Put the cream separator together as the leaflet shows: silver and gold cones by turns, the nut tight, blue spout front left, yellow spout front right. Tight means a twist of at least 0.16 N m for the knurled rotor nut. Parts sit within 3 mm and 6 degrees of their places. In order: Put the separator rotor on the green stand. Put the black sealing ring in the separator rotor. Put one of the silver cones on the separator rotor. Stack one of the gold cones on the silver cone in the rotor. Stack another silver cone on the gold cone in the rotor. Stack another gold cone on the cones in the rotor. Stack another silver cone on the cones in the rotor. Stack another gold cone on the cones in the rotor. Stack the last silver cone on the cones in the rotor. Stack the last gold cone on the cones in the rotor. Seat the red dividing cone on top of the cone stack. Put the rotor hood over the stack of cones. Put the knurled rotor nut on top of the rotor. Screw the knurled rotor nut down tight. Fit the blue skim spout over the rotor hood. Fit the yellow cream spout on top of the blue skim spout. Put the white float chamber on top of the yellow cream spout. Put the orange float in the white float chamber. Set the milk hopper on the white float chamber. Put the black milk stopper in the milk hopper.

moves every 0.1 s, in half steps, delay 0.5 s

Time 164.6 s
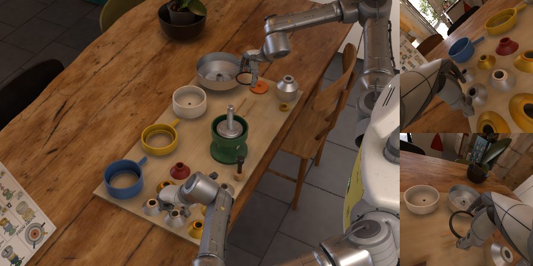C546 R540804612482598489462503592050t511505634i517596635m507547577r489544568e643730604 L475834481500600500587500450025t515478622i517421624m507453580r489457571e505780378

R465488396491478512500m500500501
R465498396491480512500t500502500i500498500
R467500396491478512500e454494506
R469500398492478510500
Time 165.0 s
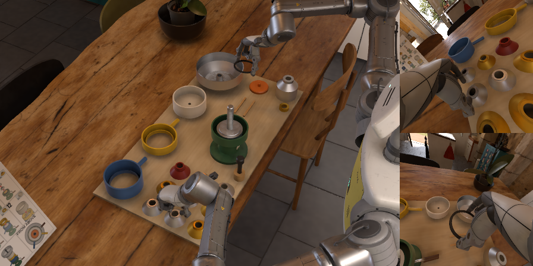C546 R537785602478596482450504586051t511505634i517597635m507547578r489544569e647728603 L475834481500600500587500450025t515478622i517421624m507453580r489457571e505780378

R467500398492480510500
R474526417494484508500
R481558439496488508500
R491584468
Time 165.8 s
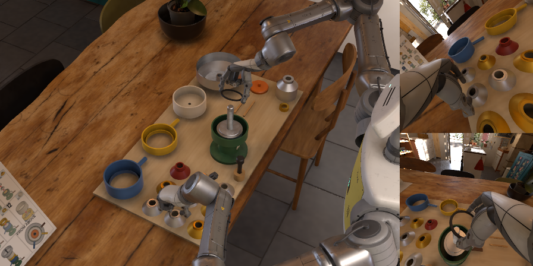C546 R523784560473589465426504567050t511505634i517596635m507547579r489544570e631727605 L475834481500600500587500450025t515478622i517421624m507453580r489457571e505780378

R502512498
R502500498
hold
hold
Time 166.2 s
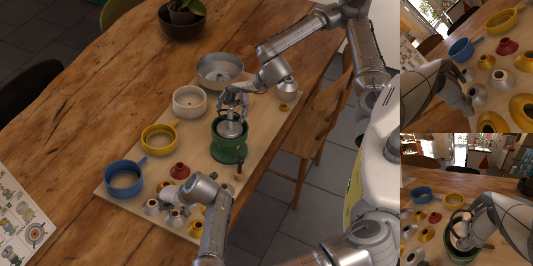C546 R522802556472588462424503564051t511505634i516596635m507547579r489544570e624732606 L475834481500600500587500450025t515478622i517421624m507453580r489457571e505780379

R502506496
R504512496502500500500e488498499
R504514496
R504512496502498500500
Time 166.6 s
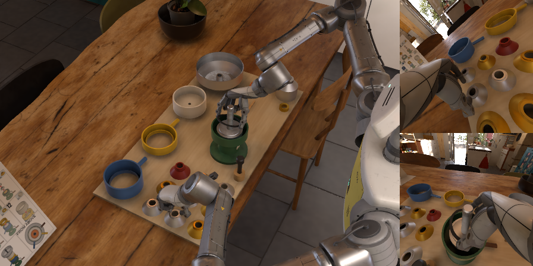C546 R522807556472588462424503565052t511504634i516598635m507547579r489544570e622733607 L475834481500600500587500450025t515478622i517421624m507453580r489457571e505780378

R504512496
R502506498t501504500i500497500
Rt500502500i500498500
Rt500501500i500499500
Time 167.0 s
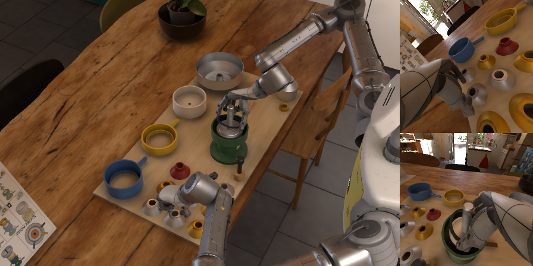C546 R522809556472588463424503565054t511502634i516599635m507547579r489544570e621733607 L475834481500600500587500450025t515478622i517421624m507453580r489457571e505780378

Rt500499500i500499500
Ri500499500
Rt500499500i500500501
Rt499498500i500502500
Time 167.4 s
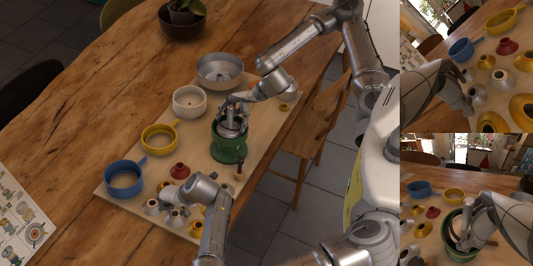C546 R522811556472589463423503564056t510501633i516600635m507547579r489544570e621734607 L475834481500600500587500450025t515478622i517421624m507453580r489457571e505780378

Rt499494500i500506500
Rt499493500i500507500m500500501r500500501
Rt499496500
Rt500500501i500500501r500500501
hold
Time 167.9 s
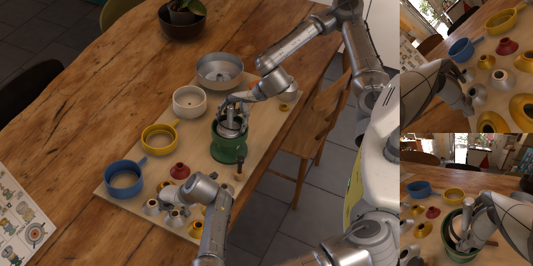C546 R522811556472589463423503564059t510499633i516602634m507547579r489544570e621734607 L475834481500600500587500450025t515478622i517421624m507453580r489457571e505780378

R506498496498500500500t500500501i500499500
R534494492490496496500t499497499i500503499
R561492489480490493500
R550494492478488493500
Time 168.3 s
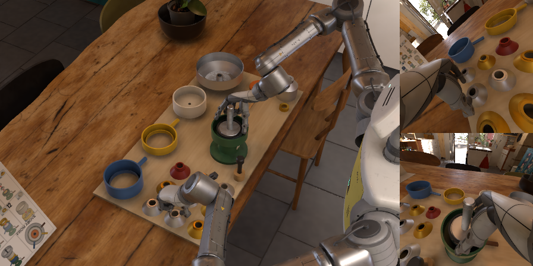C546 R522811556472589463423503564070t509492633i516610635m507547580r489544570e621734607 L475834481500600500587500450025t515478622i517421624m507453580r489457571e505780378

R520500499480490493500
R494504504
R488502505 L498502498
R508498506498500500500 L500512498
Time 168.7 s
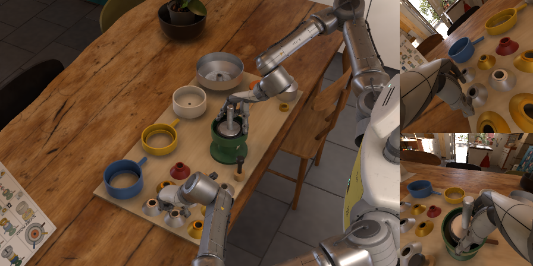C546 R525811555474588460423506563068t509492634i516607636m507547580r489544571e624733607 L475834481500600500587500450025t515478622i517421624m507453580r489457571e505780378

R530496509 L500520500e500506508
R540498504 L502522500e502512504
R540498496 L502520500t500499500i500502500e502512506
R539500484 L500516498t501495500i501505500
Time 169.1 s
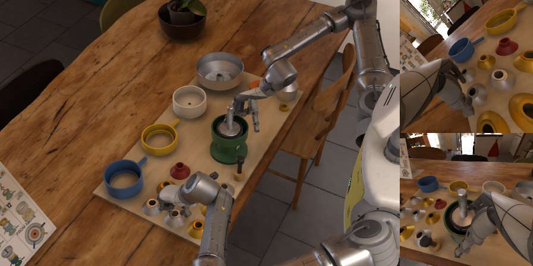C546 R531811554481583448419517557073t509490633i516611635m507547580r489544571e631733607 L475834481500600500587500450025t515478622i517421624m507453580r489457571e505780378

R535498476 L500510498
R527498469 Lt501496500i501505500
R520498463 Lt500496500i500505500
R510498458 Lt500496500i500505500
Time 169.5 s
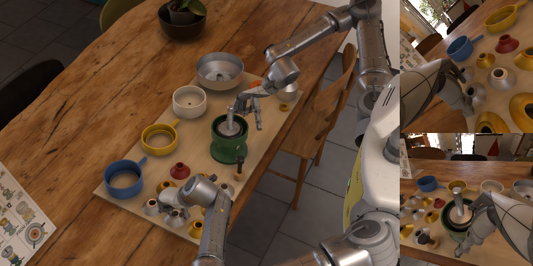C546 R535811556481583447419517557073t509490633i516611635m507547580r489544571e636732606 L475838481500600500587500450025t515478622i517421624m507453580r489457571e505782379

R502496462 Lt500501501i500501500
R499488486 Lt500497499i501504498m500500499r500500499
R501482512 Lt500496499i501505498m500500497r500500497
R503484516 Lt500495499m500500496r500500497
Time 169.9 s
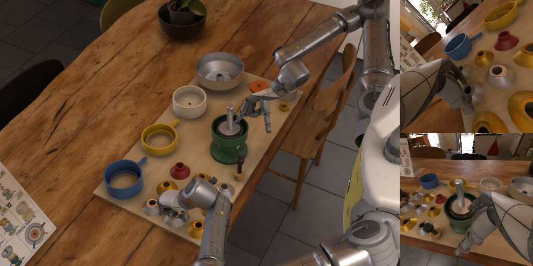C546 R542811552481583447419517557073t509490633i516611635m507547580r489544571e641731605 L475840481500600500587500450017t516473622i518426624m507453580r489457571e506783379

R502492508 Li500505499r500500497
Lt500496499m500500497r500499497
R500498498 Lt500496499
Lt500495499m500500498
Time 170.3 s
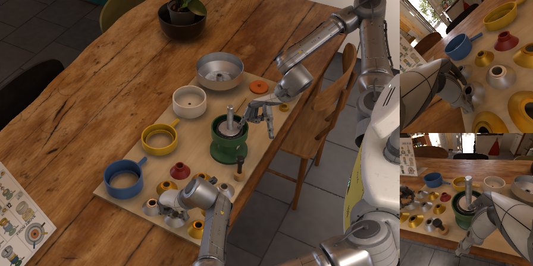C546 R543810546481583447419517557073t509490633i516611635m507547580r489544571e639731605 L475840482500600500587500450015t516472622i518428624m507453580r489456571e506783379

Lt500495499
R504496498 L500498496
R518482499 L502484498
R534466506 L504464502
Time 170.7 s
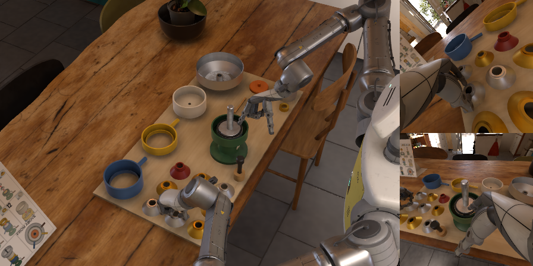C546 R543808549481583447419517557073t509490633i516611635m507547580r489544571e641731605 L475840482500600500587500450013t516471622i518431623m507453576r489456567e506783379

R553462530 L508430506t500495499i501505498r500500499
R561466557 L512404511t500494499i501507498m500499498r500500498
R565472575e606490451 L513392515t500493498r500499498e483434517
R560478581502502498500t501504501i500498501e594498452 L513388517t500492498i501508497m500499497r500499498e487428519
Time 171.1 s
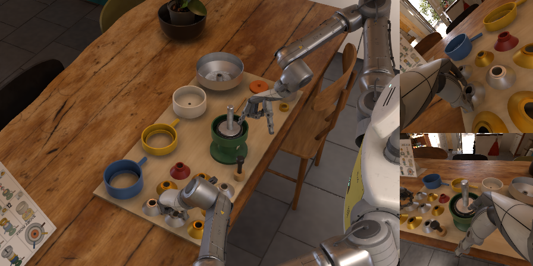C546 R543808549481583447419517556073t509490633i516611635m507547580r489544571e642731605 L475840481500600500587500450013t516471622i518431623m507453574r489455566e506783379

R552484582506512494500t500505501i500496501 L511388519t501490497i502509496r500499498e489430522
R544488582513522489500t500504501m500500498r500500498 L515392521t501490498i502510496m500500498r500499498e491434530
R540494584517526485500t500501500m500500501r500500501 L523396533t501490497m500500498r500499498e492436542
R538496588519528483500t500499500i500502500m500500501 L534404546t501490497e493438556
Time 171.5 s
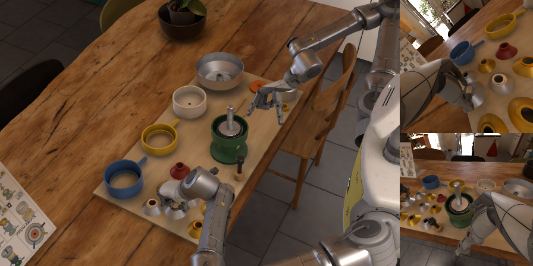C546 R553801556481583448420517557073t509490633i516611635m507547580r489544571e660728599 L476827483500600500587500450012t516470622i518431623m507453573r489455565e504776380

R538498590519528483500 L543416560t501490497m500500498
R536498590521528483500 L553432572502500498500t501490497r500500499
R536496592521528483500 L558448581t501490497
R534496590521528483500 L558464585504500498500t501490497
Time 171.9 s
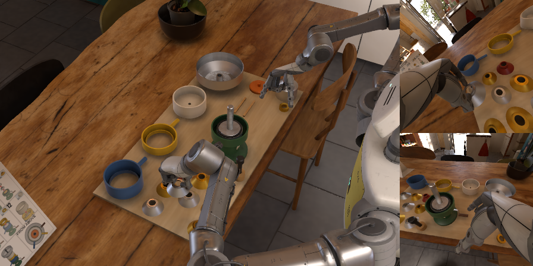C546 R564798574480586453425518564066t509494634i516607636m507547579r489544570e676726590 L479804487500600500587500450012t516470622i518431624m507452570r489454562e502762384

R534500588521528483500e483496511 L560478587504500498500t501490497
R532506584519528483500 L564488589504502498500t501490497
R529518577519528483500 L566494589504500498500t501490497
R525534569521526483500 L564496589504500498500t501490497e526490591
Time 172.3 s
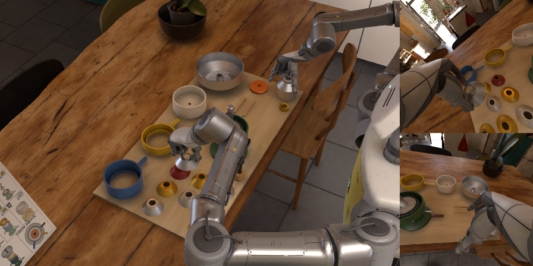C546 R571798594483593469442516580068t509493634i516607636m507547580r489544572e680724586 L487786500500600501587500450012t516470622i518431624m507452568r489453561e500750398

R521554559519524485500 L562496589506500498500t500490497
R518570551515520489500 L564498589t500490497
R512566535512514493500 L562498587504500498500t500490497
R507552520510510494500 L558496581t500490497
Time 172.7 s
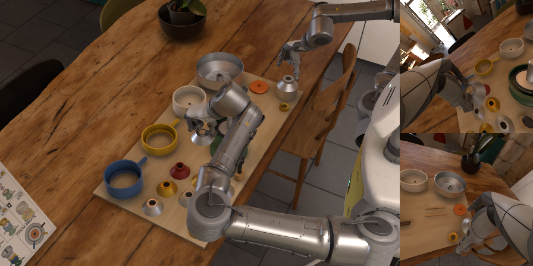C546 R578799614489598484461511591067t509493634i516607636m507547580r489544572e678723587 L499781520502600503587499450012t516470622i518431624m507452568r489453560e502746418

R504528508506506496500 L545498560506500500500t500490497
R502510500 L530498535t500490497
L513496515t500490497
Lt500490497
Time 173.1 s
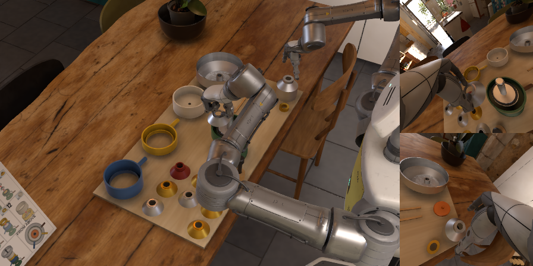C546 R583810628498600496478504597067t509493634i516607636m507547580r489544572e670723592 L512781540504600505587499450012t516470622i518431624m507452568r489453560e508745439

L502498498t500490497
Lt500490497
R500498498 L502498498t500490497
Lt500490497
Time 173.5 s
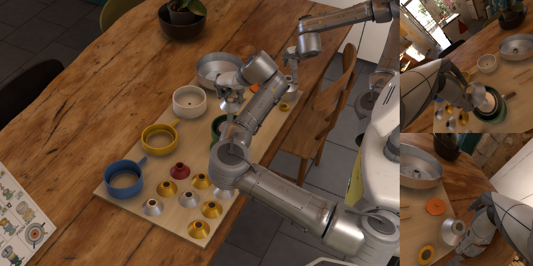C546 R585818632500600500483500598067t509493634i516607636m507547580r489544572e665724595 L522781554504600507587500450012t516470622i518431624m507452568r489453560e515745452

Lt500490497
Ri501502499m500500504 Lt500490497
Rt500499499i504504499m499501520 Lt500490497
Rt500498499i507505499m499523544 Lt500490497
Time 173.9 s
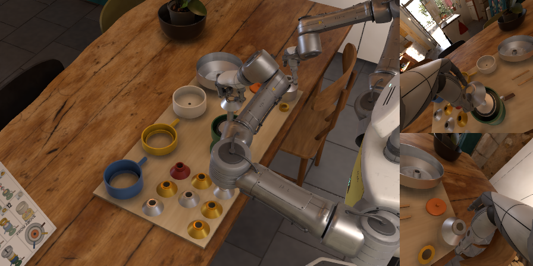C546 R585818631500600500482500598067t509493634i516607636m507547580r489544572e665724595 L522781555504600508587500450012t516470622i518431624m507452568r489453560e516745453

Rt500497499i507507498m500558547 Lt500490497
Ri505505499m501555531 Lt500490497
Rm501534509 Lt500490497
Rt500499500m501515500 Lt500490497
Rm500510499 Lt500490497i502511495
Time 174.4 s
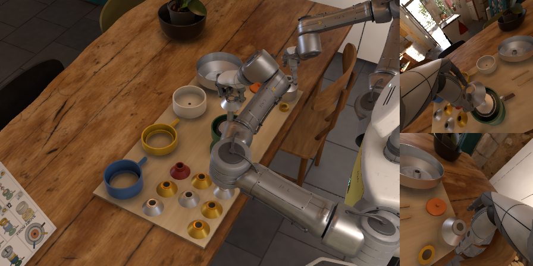C546 R584817631500600500482500598067t509493634i519606636m506546595r489544572e665724595 L522781555504600508587500450012t516470622i518431624m507452568r489453560e516745453

Lt500490497
Rm500503500 L502502496t500490497
L500520496t500490497
L498538496t500490497e498516500
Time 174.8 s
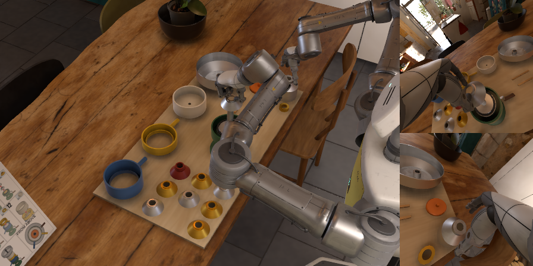C546 R584817631500600500482500598101t509490633i525611635m506604636r489544572e665724595 L522781555504600508587500450012t516470622i518431624m507452568r489453560e516745453

L498540496t500490497e498518500
L498528496t500490497
L500524496500500498500t500490497
L502526496504500496500t500490497
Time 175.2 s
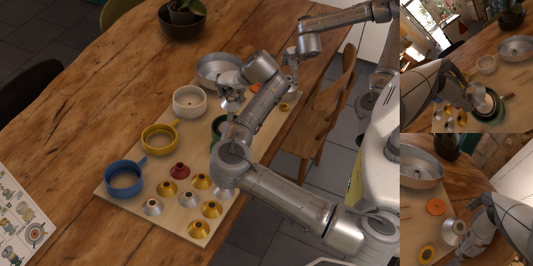C546 R584817631500600500482500598104t509489633i525611635m507613635r489544572e665724595 L522781555504600508587500450012t516470622i518431624m507452568r489453560e516745453

L500540496512500493500t500490497
L498556494519500489500t500490497
L498566492518500491500t500490497
L500564494512500493500t500490497
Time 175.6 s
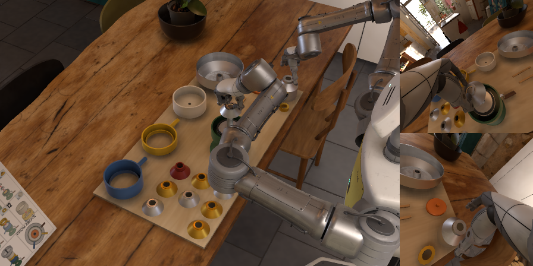C546 R584817631500600500482500598104t509489633i525611635m507613635r489544572e665724595 L521789555504600508587500450012t516470622i518431624m507452568r489453560e515748452

L500550496506500496500t500490497
L502534498t500492498i501508497e502522500
L502518498t500498499i500502499e502508502
Lt500501500i500499500
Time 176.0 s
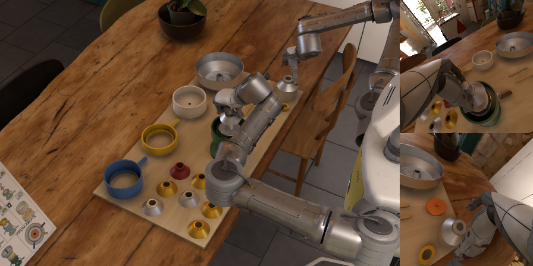C546 R584817631500600500482500598104t509489633i525611635m507613635r489544572e665724595 L521799555510598517587500450012t516470622i518431624m507452568r489453560e512758448

Li500498500
Lt500502500
Lt500503500i500496500m500501503r500501502
Lt499506500i499493500m500501506r500501505
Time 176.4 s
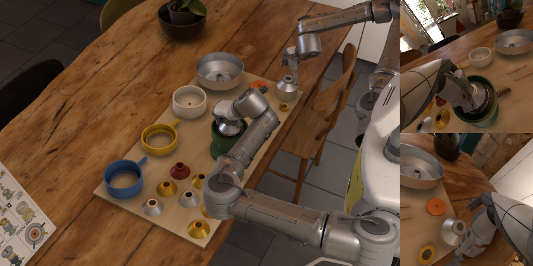C546 R584817631500600500482500598104t509489633i525611635m507613635r489544572e665724595 L521809555512597521587500450012t516470622i518432623m507452568r489453560e511767445

Lt499506500i499493500m500502508r500501506
Lt499504500i499495500m500500507r500501506
Lt500501500m500500506r500501505
L498492490m500499504r500501504
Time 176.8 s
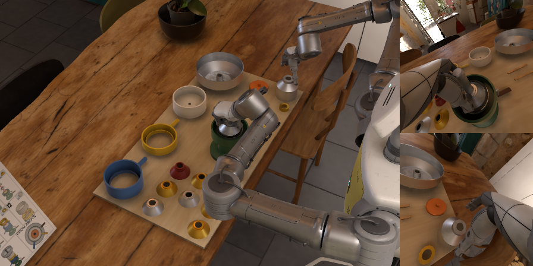C546 R584818631500600500482500598104t509489633i525611635m507613635r489544572e665724595 L521810555512597521587500450014t516471622i518430623m507452568r489454560e511767445

L491484480r500501503
L478482457
L463486432
L458494414t500501500e467498422
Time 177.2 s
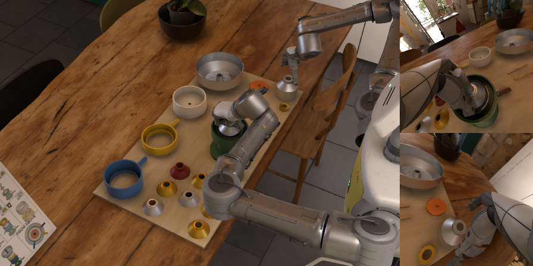C546 R584817631500600500482500598104t509489633i525611635m507613635r489544572e665724595 L521810555512597521587500450023t515477622i517422623m507453577r489455567e511767445

L460502406496500502500e470498415
L466510402492500504500e476500419
L470516403492500504500e480500417
L472520403492500504500
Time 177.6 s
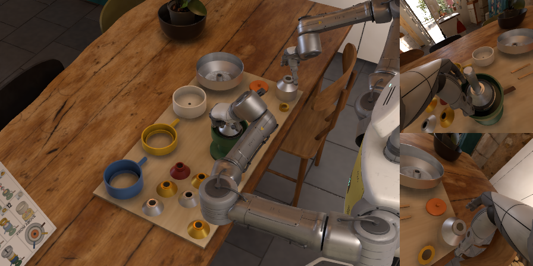C546 R584818631500600500482500598104t509489633i525611635m507613635r489544572e665724595 L518807548512597521587500450023t515476622i517422623m507453580r489456571e509767441

L472520401490500504500
L474520401490500504500
L474518401490502506500e496496416
L472520401490502506500e500494414
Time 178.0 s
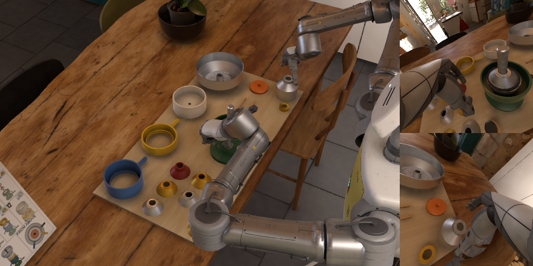C546 R584817631500600500482500598104t509489633i525611635m507613635r489544572e665724595 L510809529510598518587500450024t515477622i517422623m507453580r489456571e503767422

L472520403492500504500e504494412
L472526405492500504500
L474532405490500506500
L476546413490500504500
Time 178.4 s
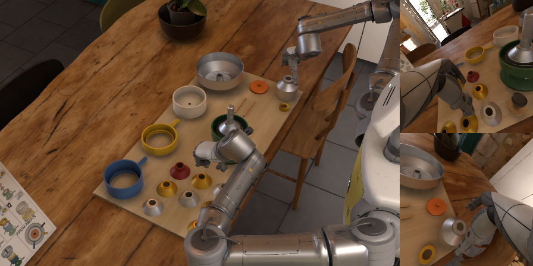C546 R584817631500600500482500598104t509489633i525611635m507613635r489544572e665724595 L504813508507599513587500450024t515477622i517422623m507453580r489456571e501768403

L479558423492500504500
L485560439494500504500
L492554460496500502500e513524473
L495536478496500502500
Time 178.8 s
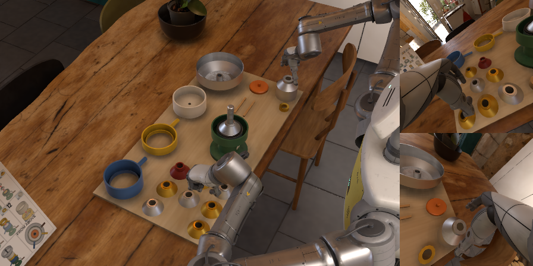C546 R584817631500600500482500598104t509489633i525611635m507613635r489544572e665725595 L498818487503600507586501450024t515477622i517422623m507453580r489456571e502767384

L498516490
hold
hold
L500500498
